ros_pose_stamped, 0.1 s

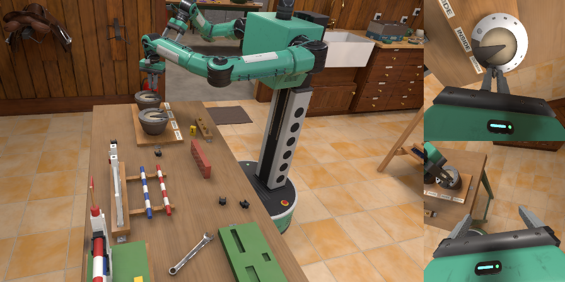R 456 -414 266, 56 12 -82, 20 -98 0, 110. L 626 -170 129, 0 0 -100, 76 -65 0, 12. Base. Camera 1030 1105 698, -43 -72 -55, -88 46 9
right_pose: {position: {x: 0.4561, y: -0.4136, z: 0.2663}, orientation: {x: -0.949, y: -0.098, z: -0.299, w: 0.031}}
right_gripper: {position: 0.1100}
left_pose: {position: {x: 0.6261, y: -0.1697, z: 0.1294}, orientation: {x: 0.908, y: 0.419, z: 0.001, w: 0.002}}
left_gripper: {position: 0.0121}
base: {forward: 0.0000, left: 0.0000, turn_left: 0.000}

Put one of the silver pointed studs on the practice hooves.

right_pose: {position: {x: 0.4560, y: -0.4134, z: 0.2664}, orientation: {x: -0.949, y: -0.098, z: -0.299, w: 0.031}}
left_pose: {position: {x: 0.6254, y: -0.1701, z: 0.1242}, orientation: {x: 0.908, y: 0.419, z: 0.002, w: 0.002}}
left_gripper: {position: 0.0000}
base: {forward: -0.0001, left: 0.0001, turn_left: 0.000}
